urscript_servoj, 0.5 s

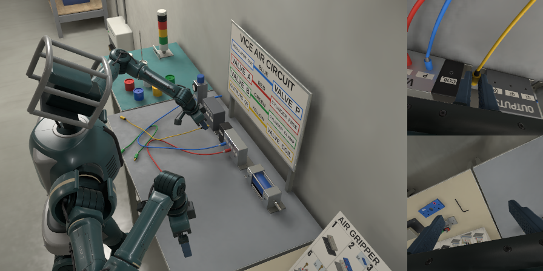R joints 148 85 -116 131 -71 105 -133, 306 -339 309, 14 0 -99, 0 100 0, 110. L joints 96 65 -116 102 62 -54 63, 531 368 90, 46 10 -88, -22 98 0, 13. Torso joints 445. Base. Camera 195 -1023 1269, 18 74 -65, 98 -22 1
servoj([2.5850, 1.4865, -2.0324, 2.2831, -1.2468, 1.8347, -2.3210]) # right
rq_move(0) # right
servoj([1.6780, 1.1276, -2.0171, 1.7852, 1.0793, -0.9432, 1.0923]) # left
rq_move(226) # left
set_torso([0.445])
set_base([0.000, 0.000, 0.0000])

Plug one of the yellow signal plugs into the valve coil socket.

servoj([2.5844, 1.4865, -2.0331, 2.2826, -1.2477, 1.8340, -2.3218]) # right
servoj([1.6454, 1.0704, -2.0134, 1.7326, 1.0827, -0.9106, 1.0804]) # left
rq_move(255) # left
